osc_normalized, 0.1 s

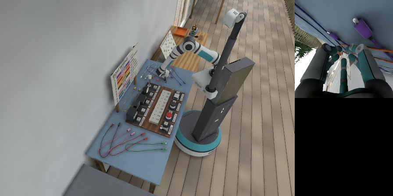R 486 238 847, 36 -67 -65, 93 27 24, 27, tips 0 -21 147, 20 -6 147, 13 17 147, -13 18 147, -20 -7 147. Base. Camera -716 1235 2196, 56 -35 -76, -49 -87 4

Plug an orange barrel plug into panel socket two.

[0.000, 0.000, 0.007, 0.000, 0.000, 0.000, 0.66, 0.000, 0.000, 0.000, 0.000, 0.000, 0.000, 0.000, 0.000, 0.000, 0.000, 0.000, 0.000, 0.000, 0.000, 0.000, 0.000, 0.000, 0.000]
